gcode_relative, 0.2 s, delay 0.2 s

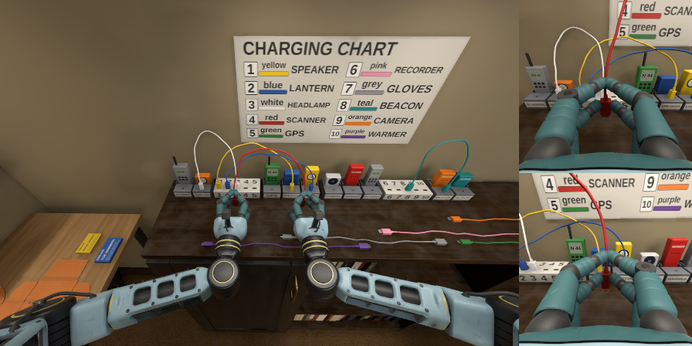R 523 -129 111, 100 1 -1, 1 -100 0, 0, tips 18 -2 130, 19 7 131, -19 12 130, -19 -10 130. L 525 74 111, 100 0 0, 0 -100 0, 0, tips 19 4 131, 19 -5 132, -19 -13 131, -19 13 131. Base. Head 0 43. Camera 135 0 576, 73 0 -68, 0 -100 0

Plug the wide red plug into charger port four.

T1 G91 G1 X0.3 Y-0.3 Z-0.2
T2 G91 G1 X38.0 Y-5.9 Z-6.7 A-0.2 B-0.7 C-0.4 S0.0
